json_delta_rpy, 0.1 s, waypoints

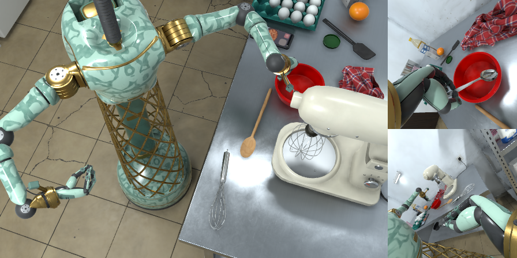R 311 -220 1110, -65 76 -5, 74 62 -26, 0, tips 11 34 103, 18 40 105, 3 41 105. L 260 489 1035, -12 -5 -99, 30 -95 1, 0, tips 15 -28 91, 16 -44 91, 5 -34 62. Camera 866 -111 2273, -41 17 -90, 45 89 -3

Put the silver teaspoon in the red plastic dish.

{"right": {"position": {"x": 0.1, "y": -0.5, "z": -0.4}, "thumb": {"thumb_x": 1.2, "thumb_y": 2.9, "thumb_z": -0.1}, "index": {"index_x": 1.0, "index_y": 1.8, "index_z": -0.1}, "middle": {"middle_x": 0.1, "middle_y": -0.6, "middle_z": -0.3}}, "left": {"position": {"x": -21.9, "y": 25.8, "z": -1.4}, "rotation": {"roll": 0.5, "pitch": 0.8, "yaw": 2.7}, "thumb": {"thumb_x": 1.1, "thumb_y": -5.9, "thumb_z": -3.1}, "index": {"index_x": 0.7, "index_y": 4.5, "index_z": -2.3}, "middle": {"middle_x": 0.0, "middle_y": -0.1, "middle_z": 0.2}}}
